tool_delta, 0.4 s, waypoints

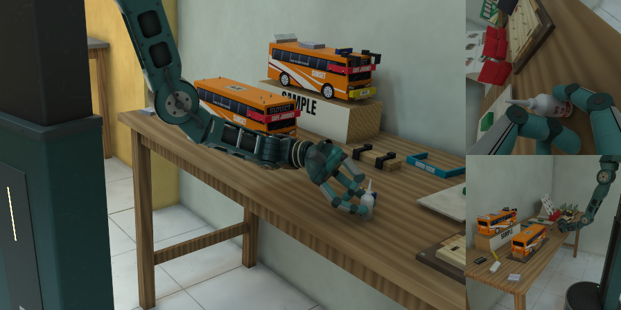R 288 439 909, 71 47 -52, -38 88 27, 32, tips 0 29 107, 19 11 153, -19 11 153. Base. Camera 481, 1 36 93, 100 -3 0

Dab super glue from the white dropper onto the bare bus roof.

R500503502500500500485t500500500i492495496m509495496 B500500500
